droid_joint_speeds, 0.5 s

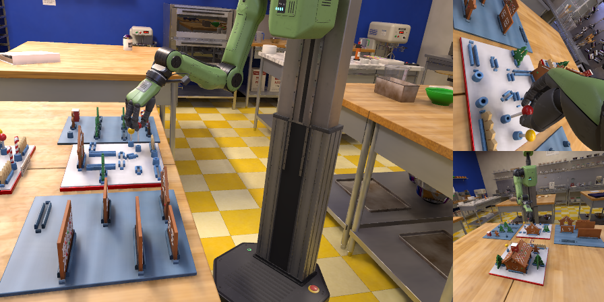R joints 12 3 100 -74 -15, 551 -195 101, 3 -21 -98, 98 19 -1, 14, tips 15 32 124, 24 61 125, 6 61 125, -11 43 56. Torso joints 901. Base. Camera 1191 747 471, -69 -62 -36, -69 72 8

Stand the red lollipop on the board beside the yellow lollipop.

[-0.06, 0.00, -0.08, 0.18, 0.00, 1.00, 0.000, 0.000, 0.000, 0.000, 0.000, 0.000, 0.000, 0.000, 0.000, 0.000, 0.000, 0.000, 0.000, 0.000, 0.000, 0.000]
